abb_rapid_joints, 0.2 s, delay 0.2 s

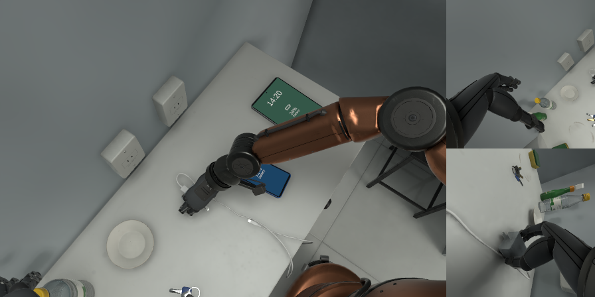R joints 23 84 34 70 -39 18 -80, 603 -32 23, 33 -3 -94, 11 99 0, 39, tips 13 13 105, 20 64 105, 5 65 105, -9 34 52. L joints -9 14 0 88 -30 45 17, 543 200 496, 0 0 -100, -100 0 0, 81, tips 13 10 103, 18 -89 104, 3 -89 105, -11 -90 102. Torso joints 236. Camera 441 96 865, 20 -30 -93, -81 -59 1
T_ROB_R: MoveAbsJ [22.7,84.1,34.0,69.8,-39.0,17.9,-80.2], vmax, fine, tool0;
T_ROB_R: g_MoveTo 38.7;
T_ROB_R: Set_thumb [12.5,13.4,104.6];
T_ROB_R: Set_index [20.1,64.3,105.3];
T_ROB_R: Set_middle [4.9,65.0,105.3];
T_ROB_R: Set_ring [-8.6,33.7,51.8];
T_ROB_L: MoveAbsJ [-8.6,13.9,-0.4,88.3,-30.0,45.3,16.5], vmax, fine, tool0;
T_ROB_L: g_MoveTo 80.6;
T_ROB_L: Set_thumb [12.6,10.3,103.3];
T_ROB_L: Set_index [17.8,-89.0,104.3];
T_ROB_L: Set_middle [3.4,-89.5,105.3];
T_ROB_L: Set_ring [-10.6,-90.1,102.1];
Set_torso [236.4];

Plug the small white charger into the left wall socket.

T_ROB_R: MoveAbsJ [8.7,76.4,12.1,78.6,-29.4,-2.8,-57.3], vmax, fine, tool0;
T_ROB_R: g_MoveTo 25.0;
T_ROB_R: Set_thumb [13.5,22.5,103.7];
T_ROB_R: Set_index [19.2,55.5,104.5];
T_ROB_R: Set_middle [5.2,59.3,104.3];
T_ROB_R: Set_ring [-8.6,33.7,49.2];
